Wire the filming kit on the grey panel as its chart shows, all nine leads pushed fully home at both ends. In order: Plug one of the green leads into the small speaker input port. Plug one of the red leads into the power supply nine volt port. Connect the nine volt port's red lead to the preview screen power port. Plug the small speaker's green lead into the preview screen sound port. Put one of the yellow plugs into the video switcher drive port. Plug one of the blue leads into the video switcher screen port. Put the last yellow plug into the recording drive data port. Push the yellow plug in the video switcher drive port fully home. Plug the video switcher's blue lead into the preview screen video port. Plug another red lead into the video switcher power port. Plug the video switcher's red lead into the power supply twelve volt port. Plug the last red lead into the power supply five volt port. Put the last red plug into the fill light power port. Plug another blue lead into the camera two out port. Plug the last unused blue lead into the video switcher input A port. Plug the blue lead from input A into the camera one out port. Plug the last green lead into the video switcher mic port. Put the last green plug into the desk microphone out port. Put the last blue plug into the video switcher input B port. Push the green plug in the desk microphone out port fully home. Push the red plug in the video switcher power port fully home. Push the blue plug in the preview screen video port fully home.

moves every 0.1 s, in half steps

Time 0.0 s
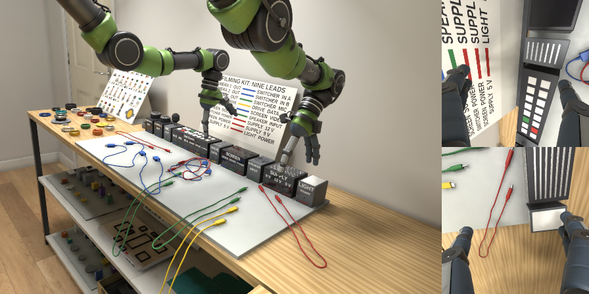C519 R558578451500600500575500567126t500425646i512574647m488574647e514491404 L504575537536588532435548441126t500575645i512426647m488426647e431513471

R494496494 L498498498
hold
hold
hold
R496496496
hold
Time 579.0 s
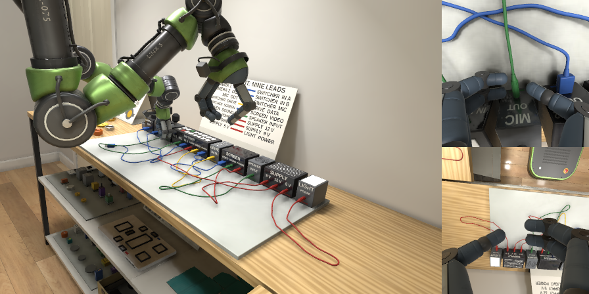C519 R503543416499600500418499558025t500478630i512520631m488521631e429539395 L445604570502600502449499586028t500525630i512480630m488480630e387525502

L467448471498498500500m500498500
L454444458498492500500t500498500
L446450454496476496500t500495500
L444462456496456494500
L445474464494438490500
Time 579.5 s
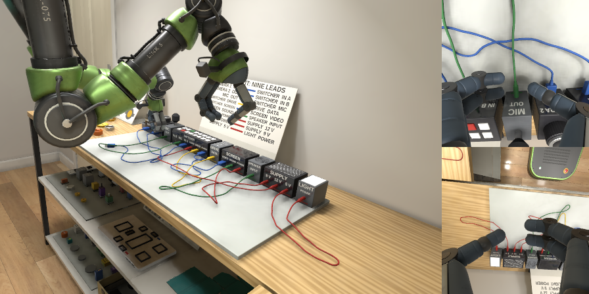C519 R503543416499600500418499558025t500478630i512520631m488521631e429539395 L437595563504600501441501581030t500525630i512478630m488478631e378532495

L449482470495426486500
L453486476495422482500
L455490476497420478500
L457492478499420474500
L457494478501420470500
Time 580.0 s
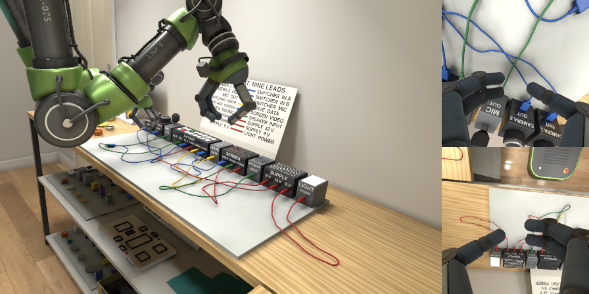C519 R503543417499600500418499558025t500478630i512520631m488521631e429539395 L429592558516599504410513541029t500524630i512478630m488478631e371535492

L459496480501420466500
L459498480501422464500
L461500481499422464500
L461500479499422464500
L463500479497420466500
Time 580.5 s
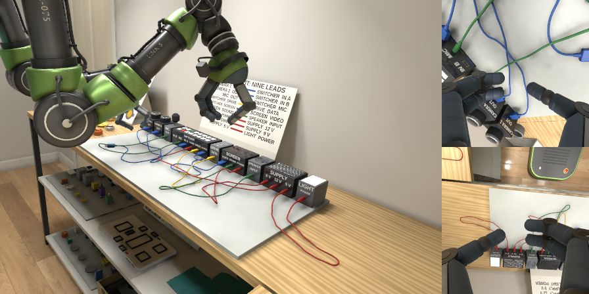C519 R503543416499600500418499558025t500478630i512520631m488521631e429539395 L422592555533593518407535491029t500524630i512478630m488478631e360538484

L463500477493420468500
L463500477491420470500
L463500477487420472500
L465500477485418473500
L467500477481418475500
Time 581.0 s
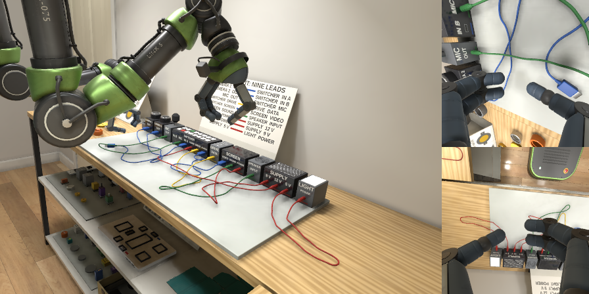C519 R503543416499600500418499558025t500478630i512520631m488521631e429539395 L415592551538587532434550444029t500524630i512478630m488478631e351539476

L467502477479418479500
L467502477477418481500
L467502479473420485500
L467504479470420487500
L467504481468422491500
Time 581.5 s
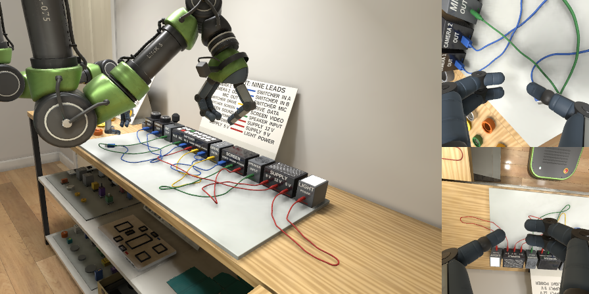C519 R503543416499600500418499558025t500478630i512520631m488521631e429539395 L409592547529588537480543412029t500524630i512478630m488478631e347540471

L467506481466424493500
L467508483464430497500
L469508483464438501500
L471508485468446503500
L472506487470454505500
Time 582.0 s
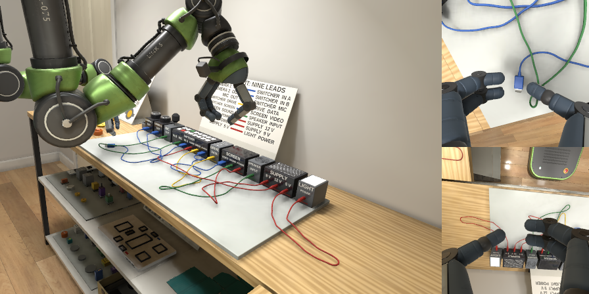C519 R503543417499600500418499558025t500478630i512520631m488521631e429539395 L402594544515595526525522406029t500524630i512478630m488478631e347540471

L476504487474462505500
L480502489478468505500
L484502491484476503500
L488502494488482504500
hold
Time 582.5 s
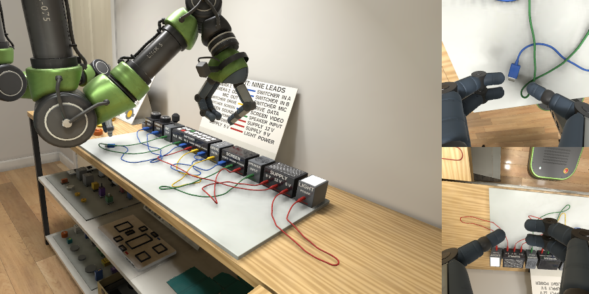C519 R503543417499600500418499558025t500478630i512520631m488521631e429539395 L399595542508599515544510411029t500524630i512478630m488478631e348540472

L494500496496494500500
L496498498498498500500
hold
hold
hold
L502510502498502502500
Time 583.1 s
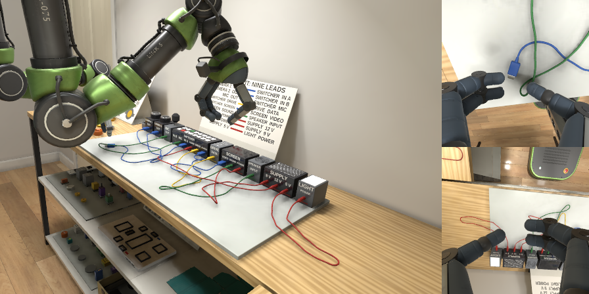C519 R503543417499600500418499558025t500478630i512520631m488521631e429539395 L398595541507599513546508412029t500524630i512478630m488478631e348540472

L506520506496502504500
L510534510492504506500
L511542514490506506500
L509548514488506508500
L508548512488506508500
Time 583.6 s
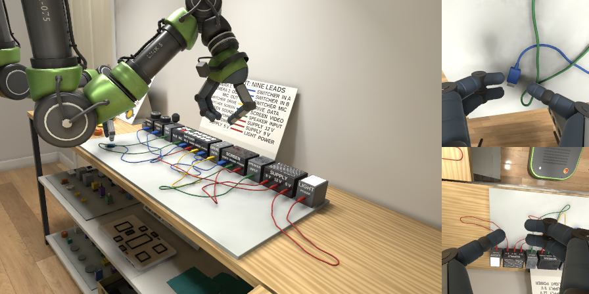C519 R503543417499600500418499558025t500478630i512520631m488521631e429539395 L400601543504600507543505410029t500524630i512478630m488478631e351539478

L506544506488506506500
L504538504490506504500
L500530500492506504500
L500522500
L498514498
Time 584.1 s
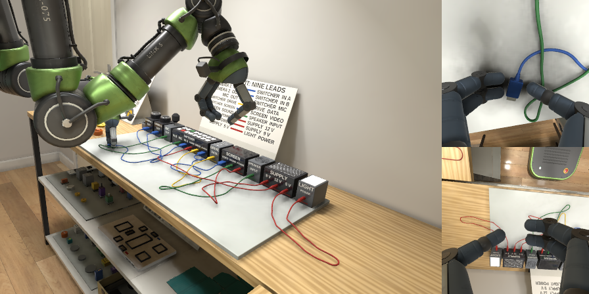C519 R503543417499600500418499558025t500478630i512520631m488521631e429539395 L400609544501600501540500408029t500524630i512478630m488478631e354539484

hold
hold
hold
Lt500497501i500504500m500504500
Lt500496501i500505500m500505500
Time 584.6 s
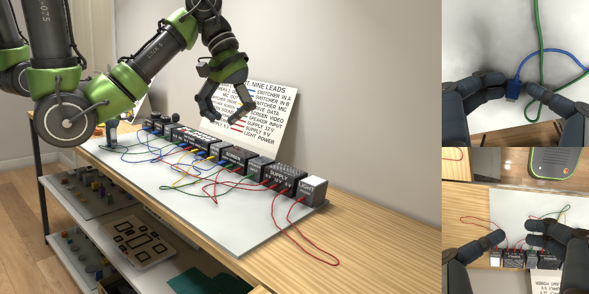C519 R503543416499600500418499558025t500478630i512520631m488521631e429539395 L401609544501600500539500408026t500523629i512479630m488480631e355538485

Li500505500m500505500
Lt500495500i500505500m500505500
Lt500495500i500505500m500505500
Lt500495500i500505500m500505500
Lt500495500i500505500m500505500
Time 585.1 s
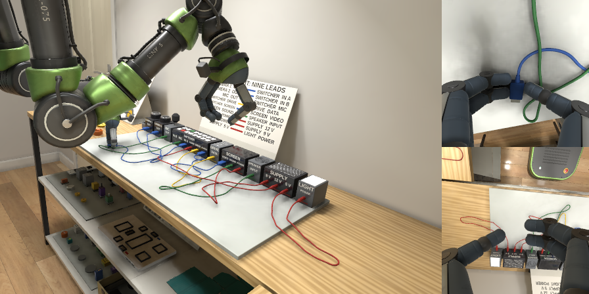C519 R503543416499600500418499558025t500478630i512520631m488521631e429539395 L401609544501600500539500408016t500520629i512487630m488486631e355538485

Lt500500501i500505500m500499500
Li500502500m500499500
Lt500493496i500504497m500506497
Lt500486492i500508494m500511494
Lt500481488i500512492m500514492
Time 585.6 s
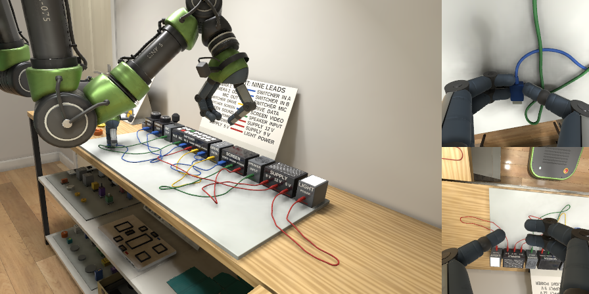C519 R503543417499600500418499558025t500478630i512520631m488521631e429539395 L401609544500600500539500408010t500517627i512491628m488488630e355538485

Lt500484491i500510495
L498496500t500486492
L498488500502498498500
L498480500504498498500
L498472500506496496500
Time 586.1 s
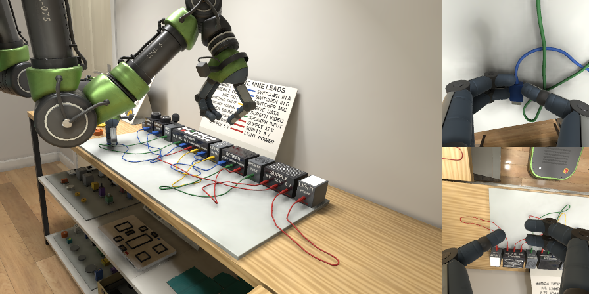C519 R503543417499600500418499558025t500478630i512520631m488521631e429539395 L400608544501600501540501408009t500516626i512492629m488487630e354539484

L498464498508494496500
L498456496510492494500
L498454496510492494500
L498456498510492494500
L498468498
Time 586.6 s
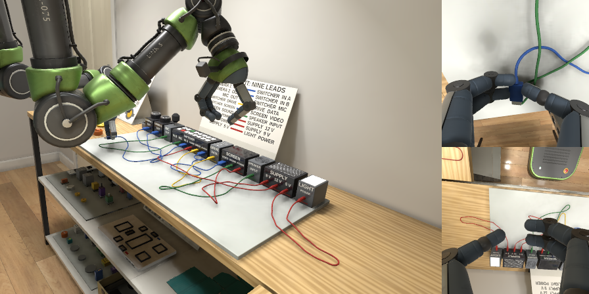C519 R503543416499600500418499558025t500478630i512520631m488521631e429539395 L400600544504600508544505411009t500516626i512492629m488487630e352539479

hold
hold
hold
hold
hold
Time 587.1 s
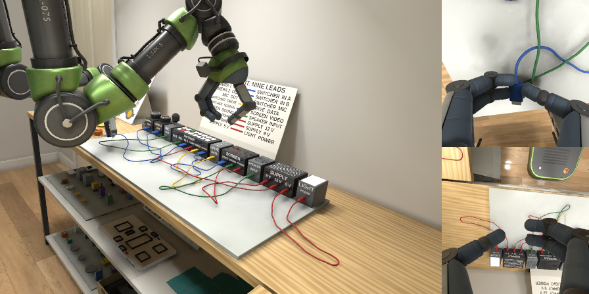C519 R503543417499600500418499558025t500478630i512520631m488521631e429539395 L400598544504600509545506411009t500516626i512492629m488487630e351539478

hold
L500498500506508498500
L504498502510516496500
L508496504518528493500
L512494506522538493500
L514494509526548493500
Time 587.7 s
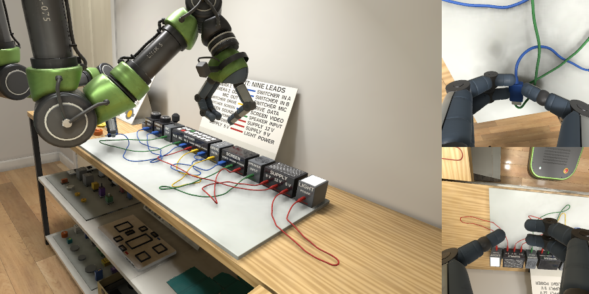C519 R503543417499600500418499558025t500478630i512520631m488521631e429539395 L402598545509598515535511407009t500516626i512492629m488487630e350539476

L518492511530556495500
L518492511532564497500
L518492511534568501500
L518492511532570505500
L516492511530572507500
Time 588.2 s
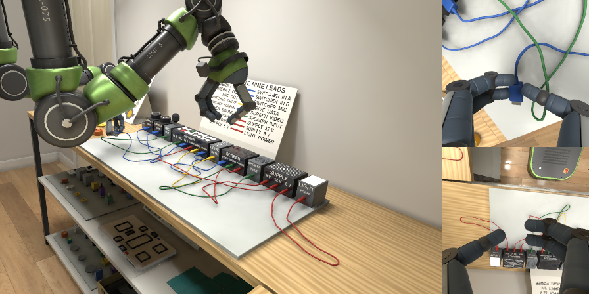C519 R503543417499600500418499558025t500478630i512520631m488521631e429539395 L405597548520593530495531405009t500516626i512492629m488487630e350540475

L516494511528574511500
L516492511528574513500
L516492511525574517500
L516492511523574519500
L516492511519574521500
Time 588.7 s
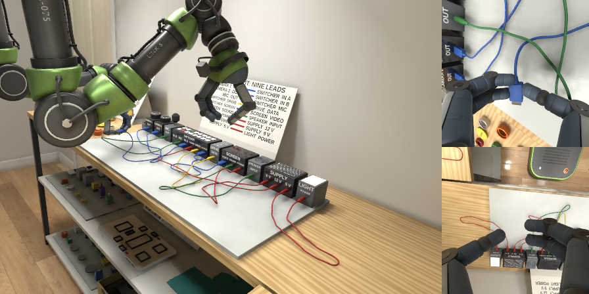C519 R503543417499600500418499558025t500478630i512520631m488521631e429539395 L409595550528590534449544426009t500516626i512492629m488487630e350539475

L516494511515574525500
L520494509513574526500
L526494505509574526500
L532494501507572528500
L540494497503572528500
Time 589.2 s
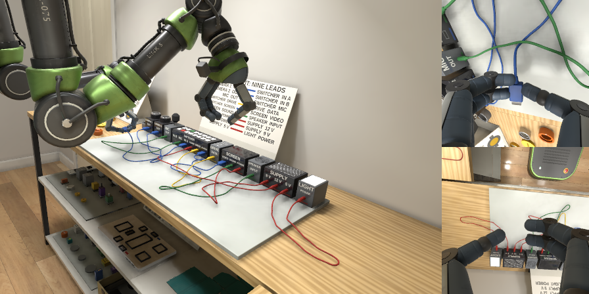C519 R503543417499600500418499558025t500478630i512520631m488521631e429539395 L413595552529592528414537465009t500516626i512492629m488487630e354539479

L544494494499570530500
L548494494497570532500
L550496492493568532500
L554496492491566534500
L556496492487564534500
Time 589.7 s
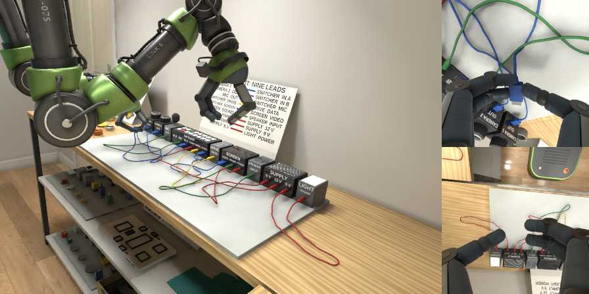C519 R503543417499600500418499558025t500478630i512520631m488521631e429539395 L423594551518597514402517509009t500516626i512492629m488487630e364537485

L558494494485564533500
L558498494483564527500
L558502496483564517500
L556510496486564505500
L554516496486564495500
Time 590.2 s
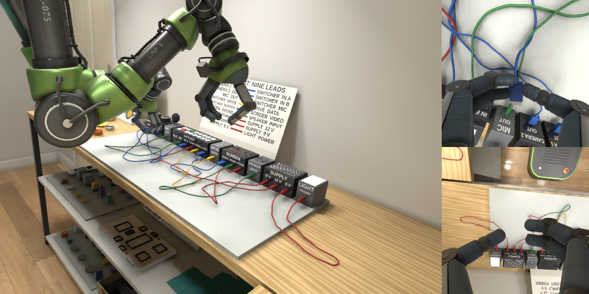C519 R503543417499600500418499558025t500478630i512520631m488521631e429539395 L434595549504600498413504549009t500516626i512492629m488487630e376533492

L550522498486560489500
L544526500488554488500
L540530505490544488500
L538532509492534490500
L533534515494522494500
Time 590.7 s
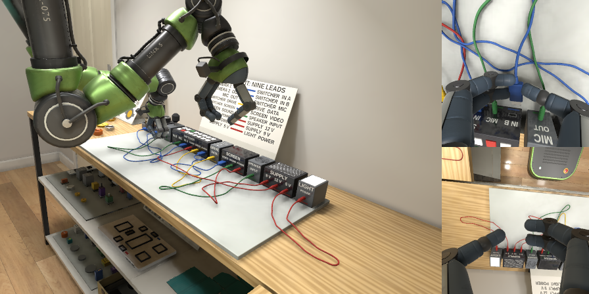C519 R503543416499600500418499558025t500478630i512520631m488521631e429539395 L443600550508599488436514575009t500516626i512492629m488487630e380531494

L529532519498514496500
L523528519
L517522515
L510514510
hold
